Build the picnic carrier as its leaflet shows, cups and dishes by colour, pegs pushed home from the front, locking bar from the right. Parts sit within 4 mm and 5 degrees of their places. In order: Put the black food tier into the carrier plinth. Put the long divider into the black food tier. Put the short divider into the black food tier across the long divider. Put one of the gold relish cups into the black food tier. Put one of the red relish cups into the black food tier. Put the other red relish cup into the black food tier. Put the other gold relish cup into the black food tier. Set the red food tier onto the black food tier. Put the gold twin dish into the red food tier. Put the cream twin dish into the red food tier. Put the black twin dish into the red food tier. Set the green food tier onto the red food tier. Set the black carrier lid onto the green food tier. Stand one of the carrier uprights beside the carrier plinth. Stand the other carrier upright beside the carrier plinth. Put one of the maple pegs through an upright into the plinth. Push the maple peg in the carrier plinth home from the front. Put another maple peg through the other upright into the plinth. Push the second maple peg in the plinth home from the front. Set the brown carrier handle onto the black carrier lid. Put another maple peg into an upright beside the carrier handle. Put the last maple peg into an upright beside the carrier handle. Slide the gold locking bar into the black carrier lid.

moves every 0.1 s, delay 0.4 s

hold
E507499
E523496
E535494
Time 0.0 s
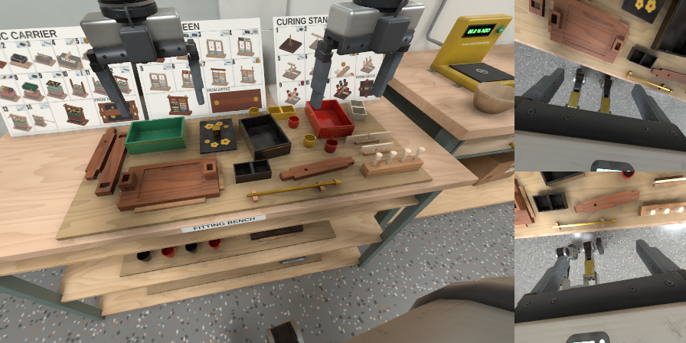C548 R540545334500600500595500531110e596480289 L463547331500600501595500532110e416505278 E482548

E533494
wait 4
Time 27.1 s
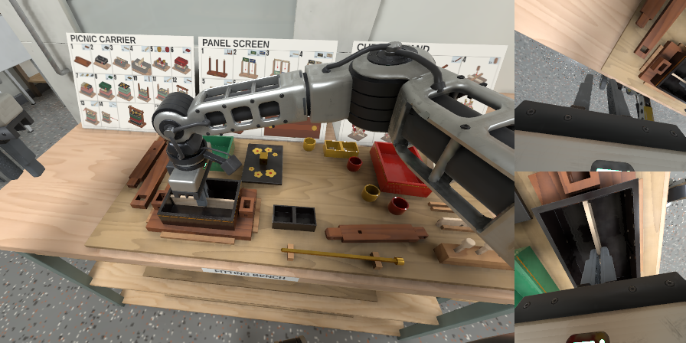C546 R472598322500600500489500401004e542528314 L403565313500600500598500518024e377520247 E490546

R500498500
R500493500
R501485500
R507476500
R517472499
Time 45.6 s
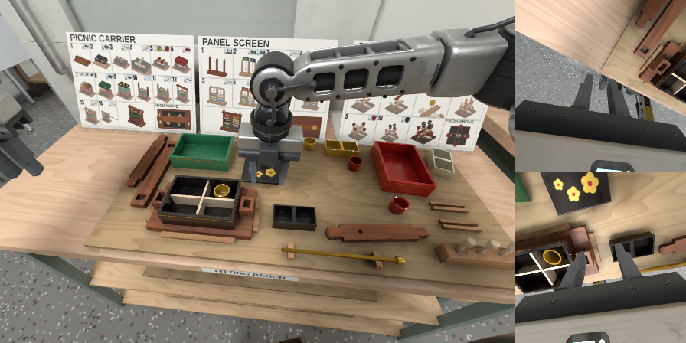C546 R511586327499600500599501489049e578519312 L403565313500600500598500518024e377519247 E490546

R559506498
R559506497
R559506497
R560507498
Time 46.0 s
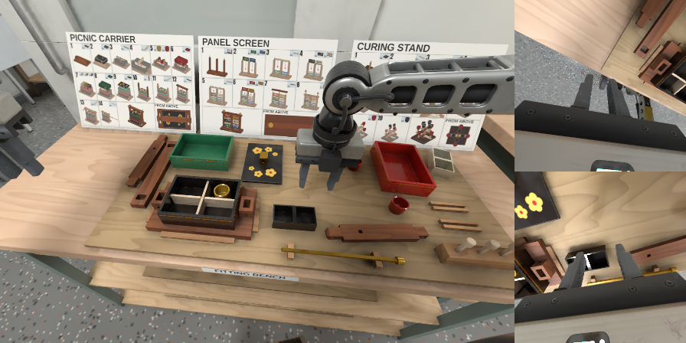C546 R537588325499600500599501489049e601522300 L403565313500600500598500518024e377520247 E490546

R556506498
R550505498
R539504498
R526503499
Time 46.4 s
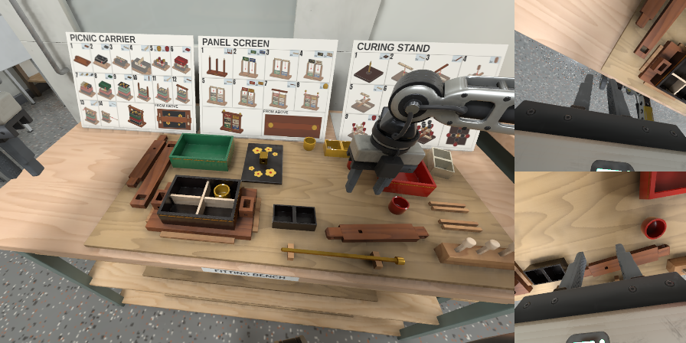C546 R564591324500600500599500490049e618525282 L403565313500600500598500518024e377520247 E490546

R513501500
hold
R501500500
hold
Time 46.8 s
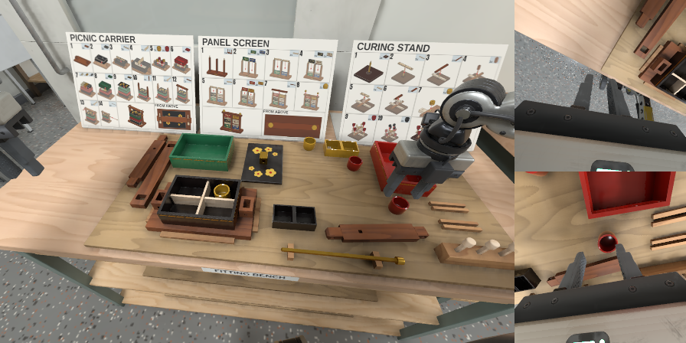C546 R583593323500600500599500489049e626528267 L403565313500600500598500518024e377520247 E490546

hold
R500505500
R500512500
R500519500
R500523500
R500519500
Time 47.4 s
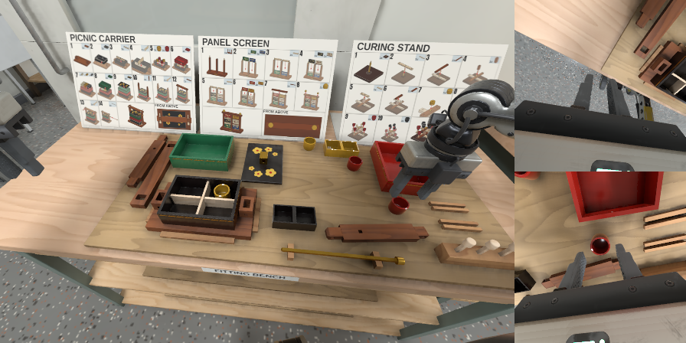C546 R586593323500600500599500489049e627528264 L403565313500600500598500518024e377519247 E490546

R499512500
R500506500
R500503500500500500483
R500501500
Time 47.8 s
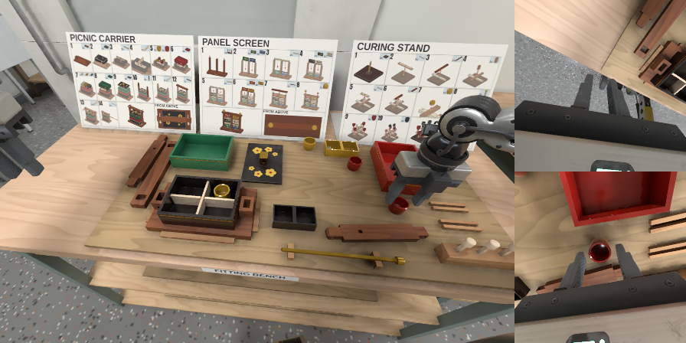C546 R586601323500600500599500489049e626529266 L403565313500600500598500518024e377519247 E490546

hold
hold
R500499500
R500493500
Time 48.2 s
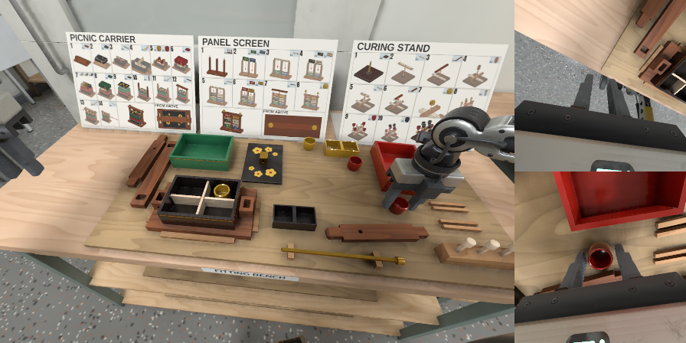C546 R586604323500600500599500489036e626529267 L403565313500600500598500518024e377519247 E490546

R498485500
R485478498
R469474497e495492513 Le500500499
R454476497
R444480496
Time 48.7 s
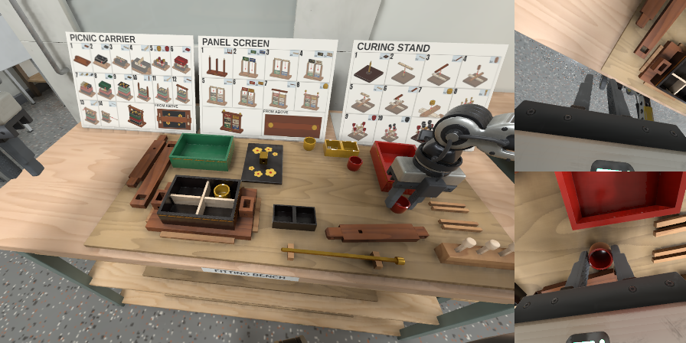C546 R586602323500600500599500489036e626529266 L403565313500600500598500518024e377520247 E490546

R440485495
R439487495e472489542
R438491495e464487544
R437495495
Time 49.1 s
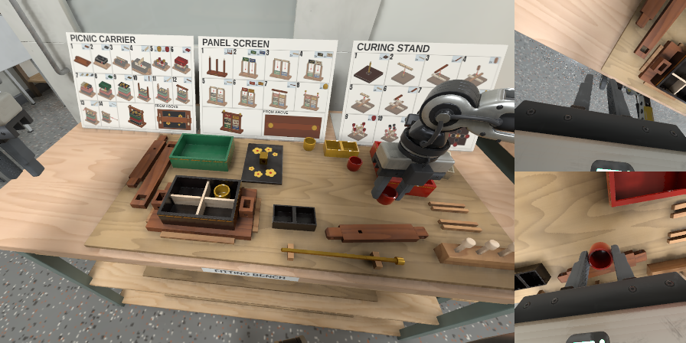C546 R570592322500600500599500489036e624526272 L403565313500600500598500518024e377520247 E490546

R437499495
R437500495
R437500495
R436500495
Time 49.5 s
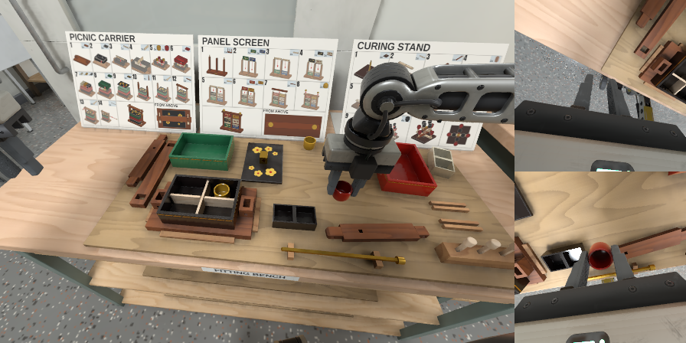C546 R539586319501600500599499490036e606520296 L403564313500600500598500518024e377519247 E490546

R437500495e440497521
R438500495
R443500496
R450500496
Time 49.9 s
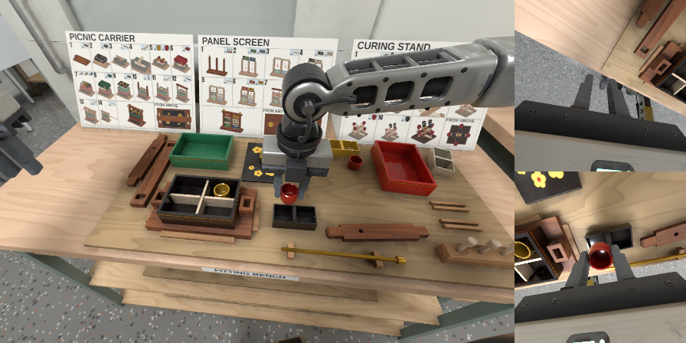C546 R511586317501600500599499489036e582520310 L403564313500600500598500518024e377519247 E490546

R464500497
R478500499
R490500500
hold
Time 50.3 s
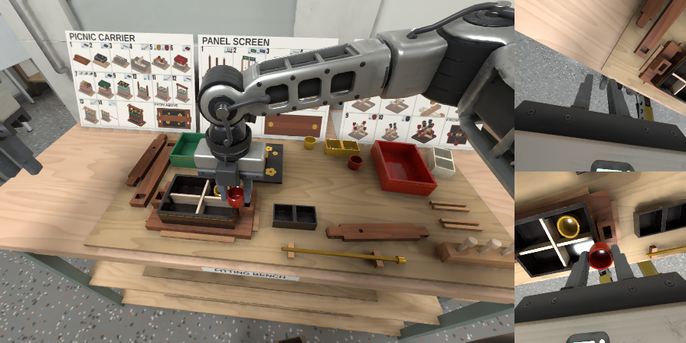C546 R489586316500600500599499489036e563519315 L403564313500600500598500518024e377519247 E490546

hold
hold
hold
R501505501
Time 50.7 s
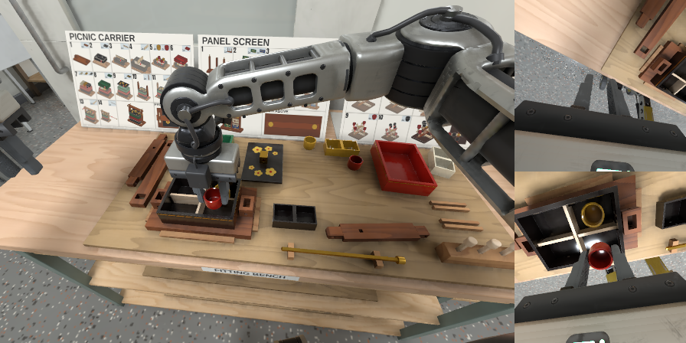C546 R480586315500600500599500489036e552520315 L403564313500600500598500517024e377519247 E490546

R501511501
R500517501
R499520501
R500518500
R501514500
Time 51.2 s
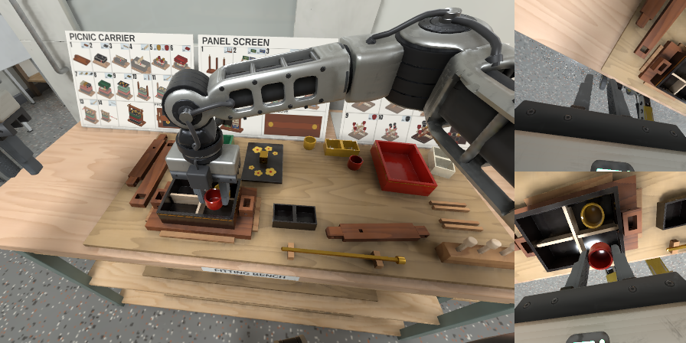C546 R481588315500600500599500489036e552521315 L403564313500600500598500518024e377519247 E490546

R500509500
R500506500
R500504500
R500503500
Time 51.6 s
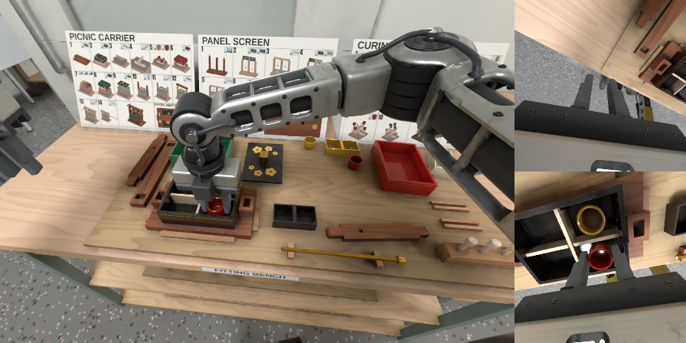C546 R481596315500600500599500489036e551526315 L403564313500600500598500518024e377519247 E490546

hold
hold
R500501500500500500510
R500501500500500500508
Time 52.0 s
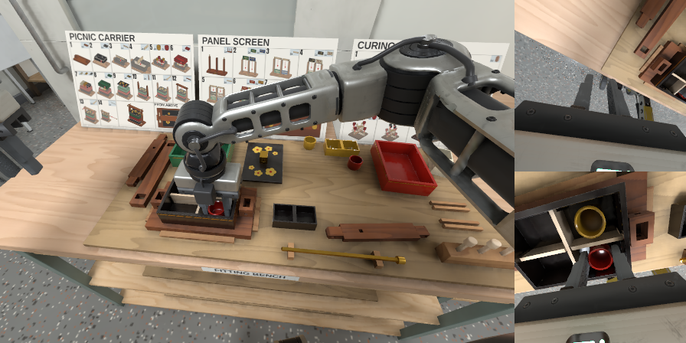C546 R481598315500600500599500489036e551527315 L403564313500600500598500518024e377519247 E490546

hold
hold
R500498500
R500493500
R500486500
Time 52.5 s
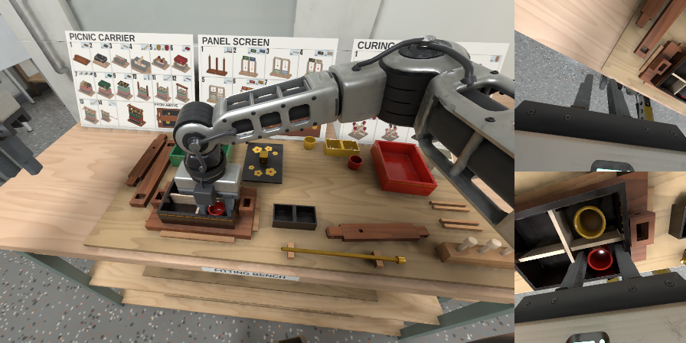C546 R481598315500600500599500489044e551527315 L403564313500600500598500518024e377519247 E490546

R501475500
R504467502
R520472510
R536483518
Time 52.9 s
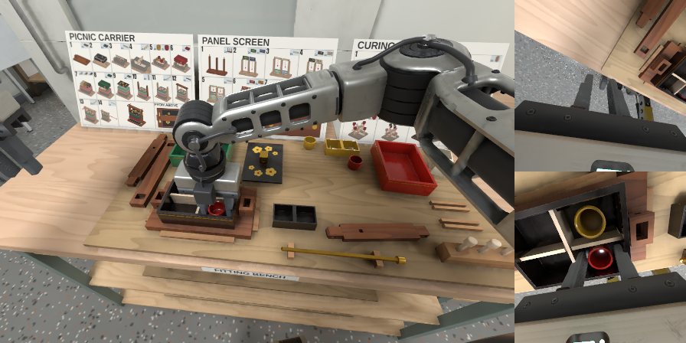C546 R481596315500600500599500489044e551525315 L403564313500600500598500518024e377519247 E490546

R547494523e543495497
R551502525500500500505e545498494
R552506525e545501491
R552507525
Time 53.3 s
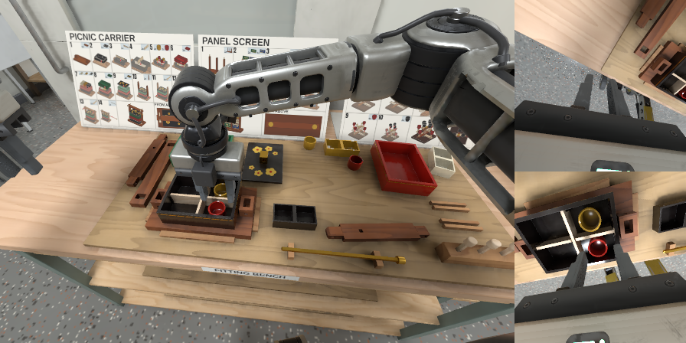C546 R484585317500600500599500489044e556520315 L403564313500600500598500518024e377519247 E490546

R552506525
R552506525
R552506526
R552506526
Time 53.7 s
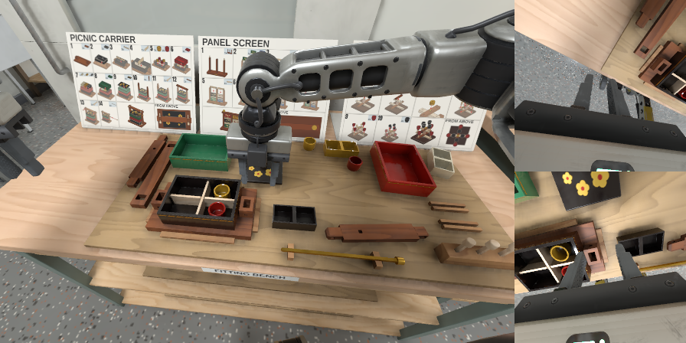C546 R509586329499600500599501489049e581521311 L403565313500600500598500518024e377520247 E490546

R552506526
R552506525
R552506525e516500488
R551505525
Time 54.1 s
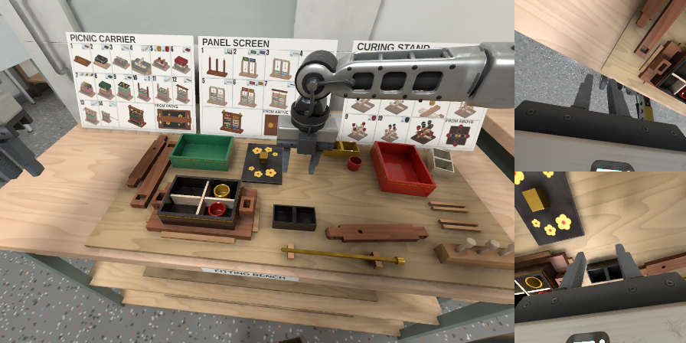C546 R529588339499600500599501489049e593523306 L403565313500600500598500518024e377520247 E490546

R545504523
R539504519
R527503514
R516502508
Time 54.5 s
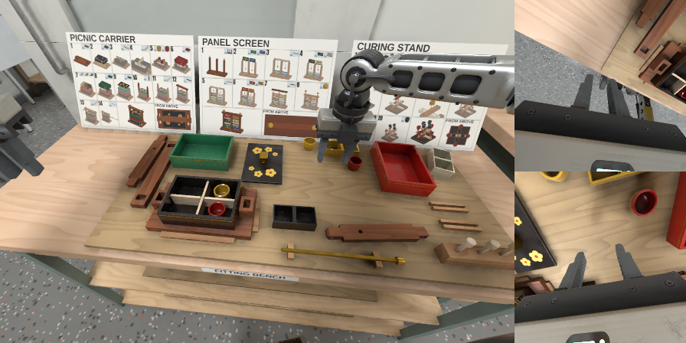C546 R552591350500600500599500489049e602523299 L403564313500600500598500518024e377519247 E490546

R507501504
hold
hold
hold
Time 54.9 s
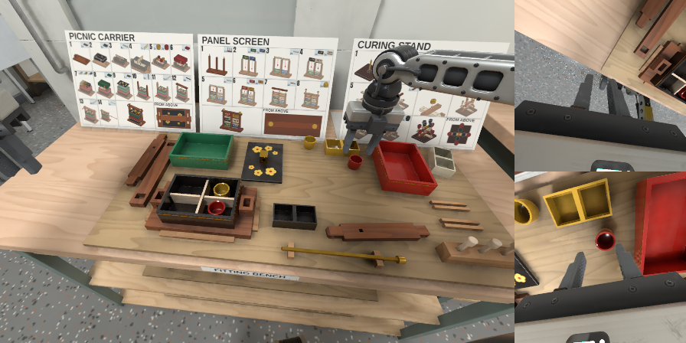C546 R569592358499600500599501489049e605524297 L403563313500600500598500518024e377519247 E490546

R500506499
R500512499
R500519499
R500523499
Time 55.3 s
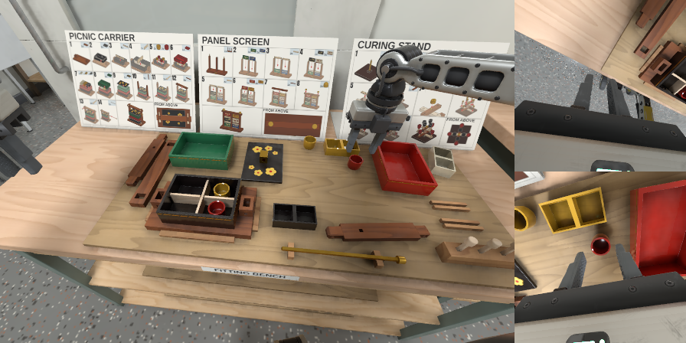C546 R571592359500600500599500489049e606525297 L403564313500600500598500518024e377519247 E490546

R500520499
R500513500
R500506500
R500503500500500500484
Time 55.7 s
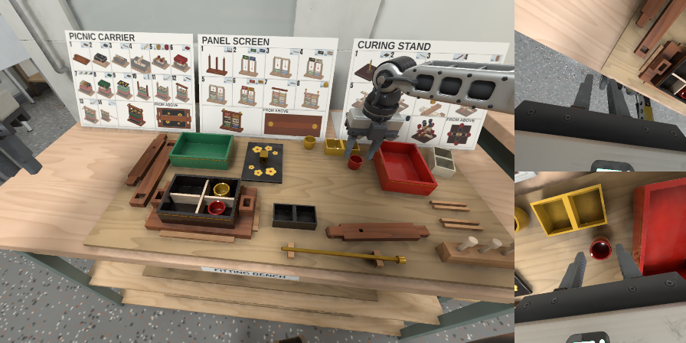C546 R571598359500600500599500489049e605527297 L403564313500600500598500518024e377519247 E490546

hold
hold
hold
R500499500
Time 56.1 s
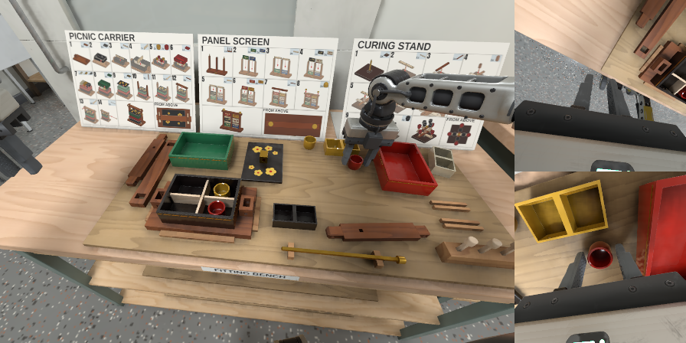C546 R571603358500600500599500489047e605529297 L403564313500600500598500518024e377519247 E490546

R500494500
R498486500
R487479497
R474475493
R460477489
R449481486
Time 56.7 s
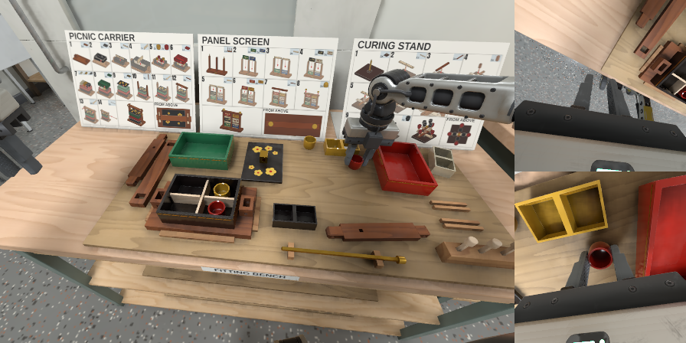C546 R571602358500600500599500489035e605529297 L403564313500600500598500518024e377519247 E490546

R444485485e479490515
R444486485e474490517
R443490484e471493517
R443494484e466495518
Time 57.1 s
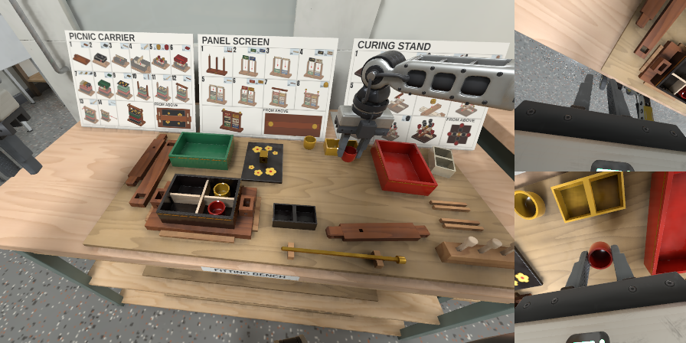C546 R558592355500600500599500489035e601524300 L403564313500600500598500518024e377519247 E490546

R442497484
R442499484
R442501484
R442500484500499500500
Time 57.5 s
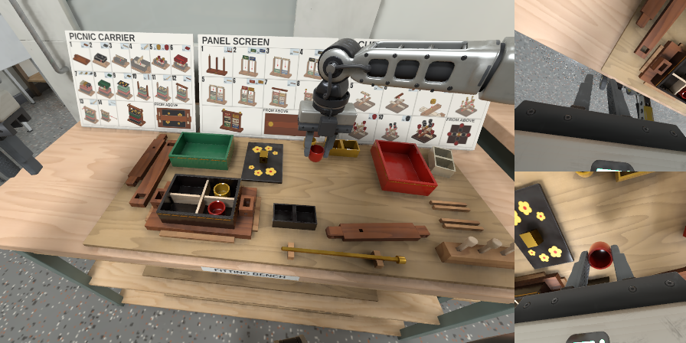C546 R536587349500600500599500489035e592521306 L403564313500600500598500518024e377519247 E490546

R442500485
R442500485
R443500484
R444500484
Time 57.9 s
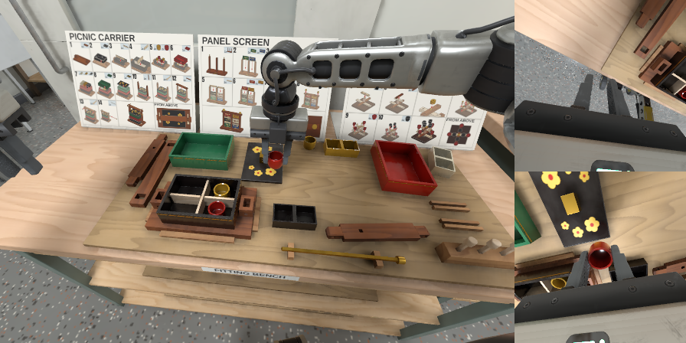C546 R507586341500600500599500489035e570521314 L403564313500600500598500518024e377519247 E490546

R448500486
R455500488
R469500492
R481500495
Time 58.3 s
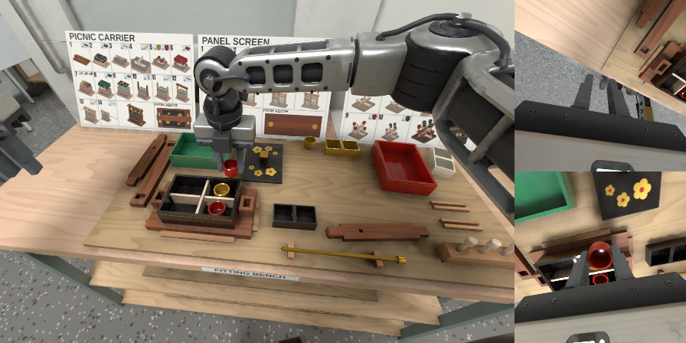C546 R484586335501600500599499490035e553522315 L403564313500600500598500518024e377519247 E490546

R492500498
hold
R500500500
hold
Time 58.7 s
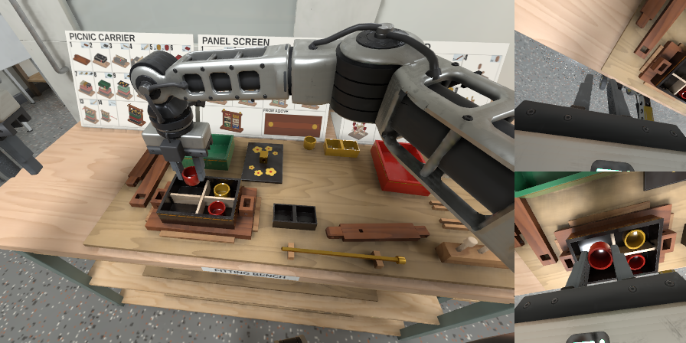C546 R465586330501600500600499490035e534523312 L403564313500600500598500518024e377519247 E490546

R500501500
R500505501
R500511501
R500516501
R500519500
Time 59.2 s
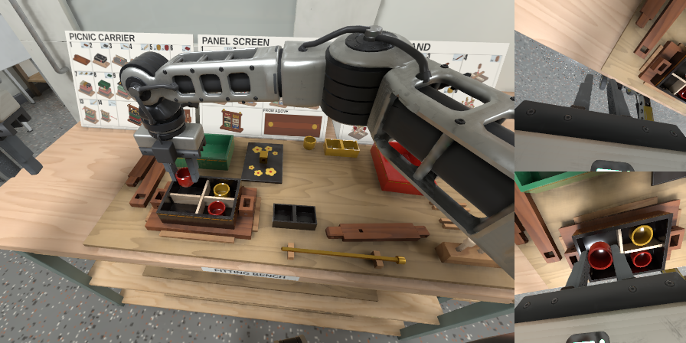C546 R463586329500600500600500490035e532524311 L403564313500600500598500518024e377519247 E490546

R500518500
R500514500
R500509500e498500500
R500506500e498498500
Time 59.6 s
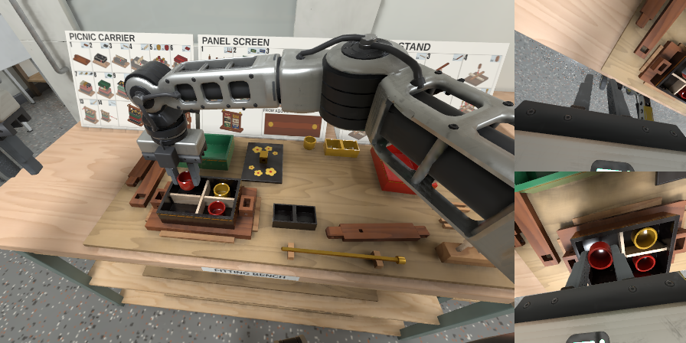C546 R463590330500600500600500490035e532526311 L403564313500600500598500518024e377519247 E490546

R500503500e499502500 Le500500500
R500503500e500503500
hold
hold
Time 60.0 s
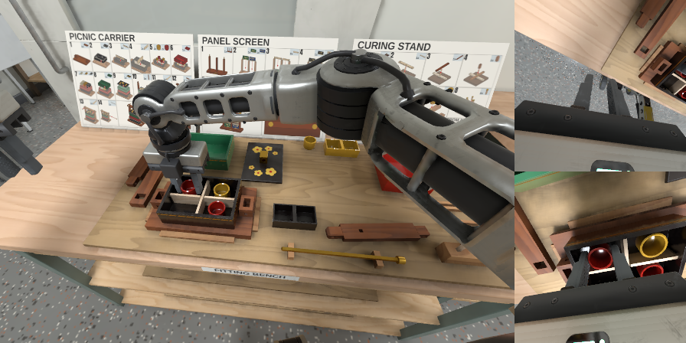C546 R463597330500600500600500490035e531528311 L403564313500600500598500518024e377519247 E490546

hold
R500500500500500500509
hold
hold
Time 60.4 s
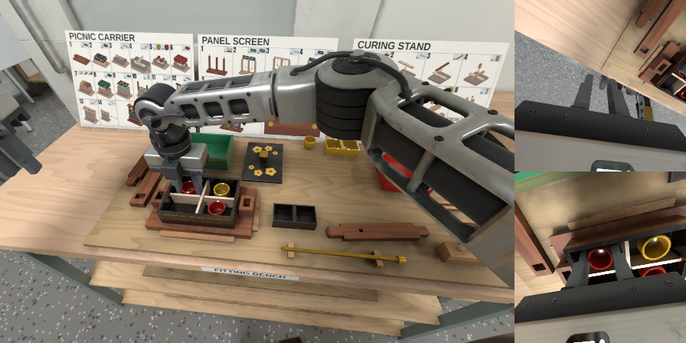C546 R463598330500600500600500490035e531529311 L403563313500600500598500518024e377519247 E490546

hold
R500497500
R500490500
R501478500
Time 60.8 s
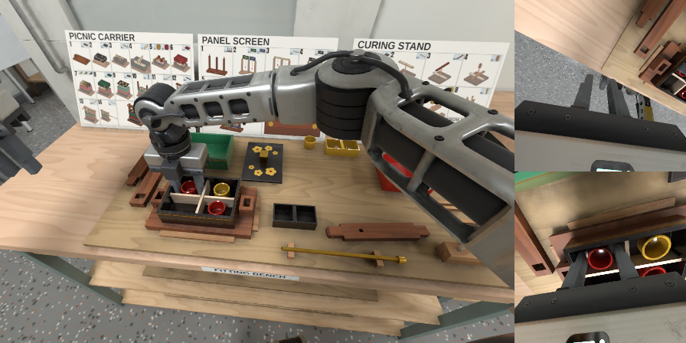C546 R463598330500600500600500490044e531529311 L403564313500600500598500518024e377519247 E490546

R502466501
R513467509
R531481520
R546494530
R551502533
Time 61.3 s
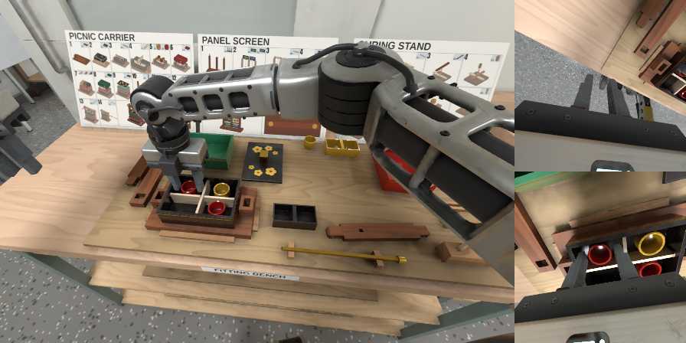C546 R463593330500600500600500490044e532526311 L403564313500600500598500518024e377519247 E490546

R552506533500500500505
R551508533
R551507533
R552506533
